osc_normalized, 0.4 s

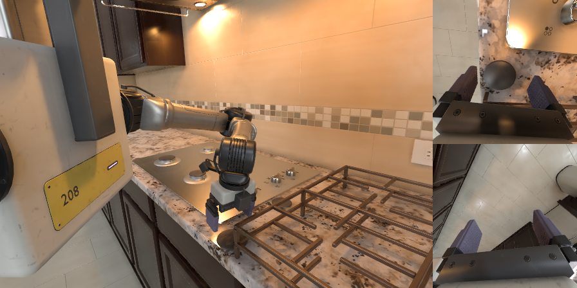R 322 -501 1180, 0 0 -100, 0 -100 0, 94. L 311 150 969, -13 20 -97, 82 58 0, 92. Base. Camera 324 -352 1289, -7 96 -26, 100 6 -6

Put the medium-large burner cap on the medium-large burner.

[0.000, 0.000, 0.000, 0.000, 0.000, 0.000, -1.00, -0.020, -0.026, -0.069, 0.003, 0.011, -0.002, -0.95, 0.000, 0.000, 0.000]
